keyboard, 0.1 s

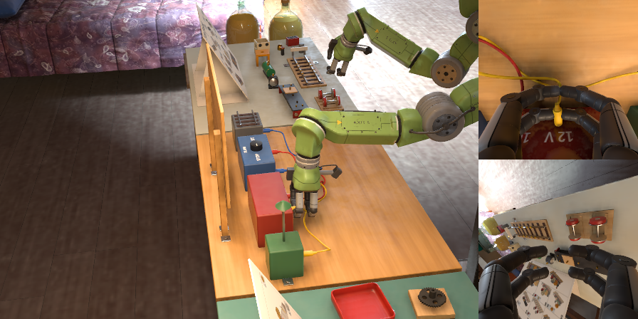R 286 821 1982, -24 79 57, -13 55 -82, 28, tips 18 -22 131, 18 22 130, -18 22 130, -18 -22 131. L 116 944 1291, -9 100 -2, 6 -1 -100, 0, tips 19 8 131, 18 -4 131, -18 -11 128, -18 11 129. Base. Camera 970, -3 51 86, 100 5 0

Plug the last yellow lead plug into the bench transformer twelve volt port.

L> a3 r1
